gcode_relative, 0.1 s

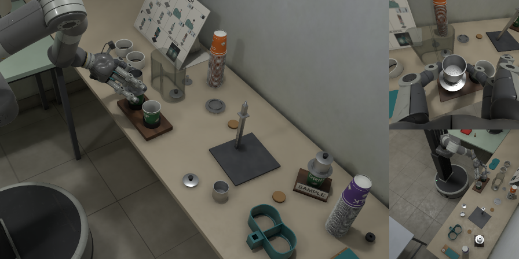R 595 -36 178, 80 -27 -53, -32 -95 1, 49, tips 0 -38 176, 30 109 170, 0 35 178, -30 108 170. Base. Camera 2 -1152 1217, 44 53 -73, 81 -58 6

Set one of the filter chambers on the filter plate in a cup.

G91 G1 X0.0 Y0.0 Z0.0 A0.0 B0.0 C0.0 S34.8
